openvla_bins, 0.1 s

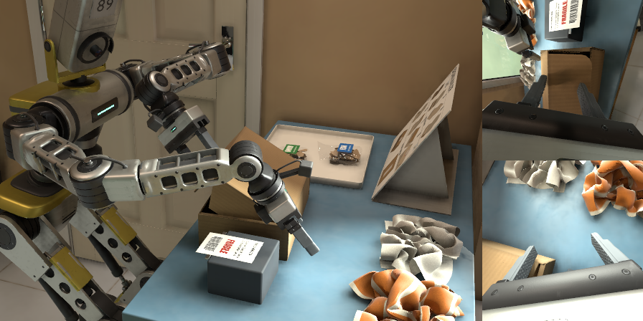R 125 146 1181, 56 70 45, 20 41 -89, 100. L -68 10 1278, 59 80 -3, -61 48 63, 57. Base. Camera 717, 1 -91 -42

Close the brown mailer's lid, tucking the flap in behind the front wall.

128 128 128 128 128 128 232 132 130 127 128 128 128 130 128 128 128
